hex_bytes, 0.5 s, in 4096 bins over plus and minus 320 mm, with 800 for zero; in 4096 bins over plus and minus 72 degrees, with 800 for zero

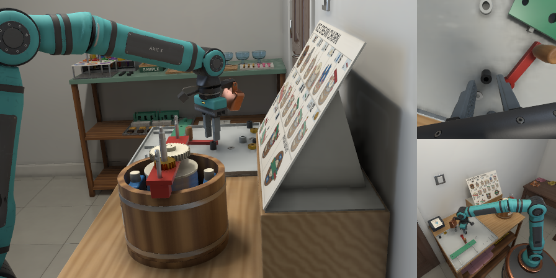R -17 431 1318, 0 100 0, -55 0 83, 34. Camera 1284, -2 32 95, 100 7 0

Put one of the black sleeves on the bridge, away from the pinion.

7FD7FA878800800800B07
